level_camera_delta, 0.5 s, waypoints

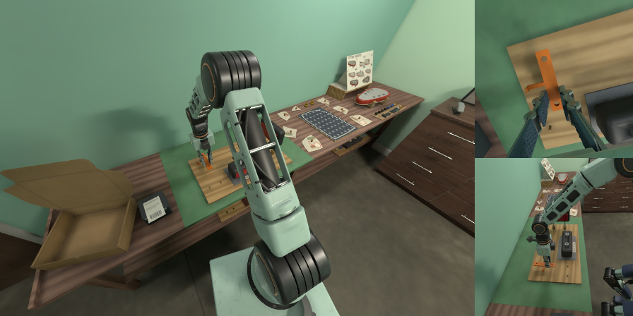R -158 618 543, 0 100 0, 87 0 50, 23. Base. Camera 698, 0 74 68, 100 0 0

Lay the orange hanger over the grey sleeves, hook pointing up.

R563453497500566500486 B500500500
